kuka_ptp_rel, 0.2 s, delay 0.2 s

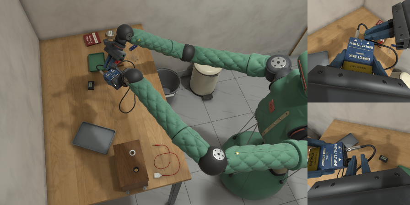R joints 72 32 -28 76 -113 88 -16, 1025 -311 293, 54 47 -70, 66 -75 1, 14. L joints 108 9 -96 69 -83 48 14, 986 -232 297, 48 -55 -69, -75 -66 0, 70. Torso joints 479. Camera 882 631 1457, -6 -51 -86, -99 10 1

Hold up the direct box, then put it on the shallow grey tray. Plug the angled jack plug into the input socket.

R: PTP_REL {A1 0.37, A2 -0.31, A3 0.96, A4 -1.91, A5 -0.37, A6 0.43, A7 -1.78}
R: GRIP(17.4)
L: PTP_REL {A1 -0.02, A2 -0.01, A3 -0.04, A4 0.01, A5 0.00, A6 -0.05, A7 0.01}
L: GRIP(59.8)
